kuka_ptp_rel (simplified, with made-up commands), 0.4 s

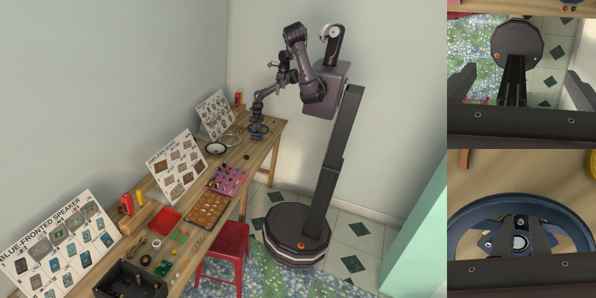R joints 62 29 -99 59 -58 -9 -30, 516 -220 861, 0 0 -100, -51 -86 0, 18. L joints 156 10 -114 122 -41 49 -150, 308 -20 1310, 0 0 -100, 0 -100 0, 110. Torso joints 926. Base. Camera -138 1579 1964, 38 -73 -57, -88 -48 3

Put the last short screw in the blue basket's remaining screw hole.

R: PTP_REL {A1 1.80, A2 3.09, A3 0.97, A4 5.09, A5 -2.41, A6 -0.88, A7 1.59}
L: PTP_REL {A1 0.00, A2 -0.03, A3 0.06, A4 0.01, A5 0.00, A6 0.00, A7 0.07}
